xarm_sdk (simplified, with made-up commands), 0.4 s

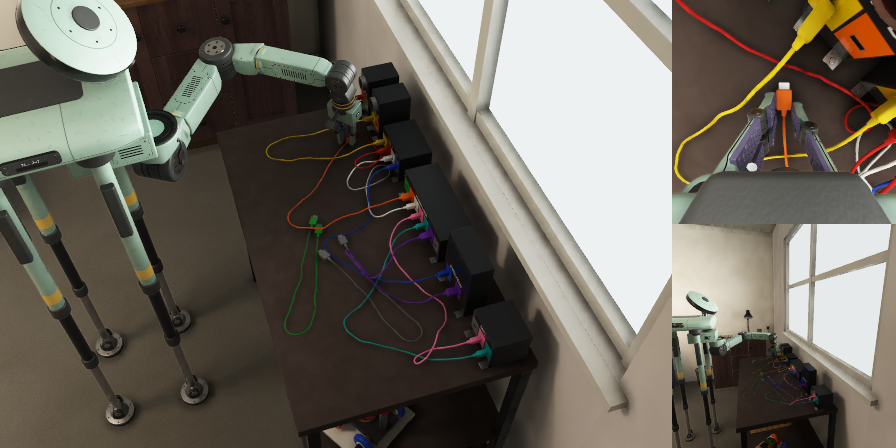R 759 72 28, 9 8 -99, 62 -78 0, 19. Base. Camera 262 -1377 1483, 19 61 -77, 94 -33 -3
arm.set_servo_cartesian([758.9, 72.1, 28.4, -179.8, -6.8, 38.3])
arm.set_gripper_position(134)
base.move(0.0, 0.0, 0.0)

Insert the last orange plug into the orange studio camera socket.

arm.set_servo_cartesian([757.1, 75.7, 78.7, -179.8, -7.9, 25.7])
arm.set_gripper_position(0)
base.move(0.2, 0.0, 0.0)
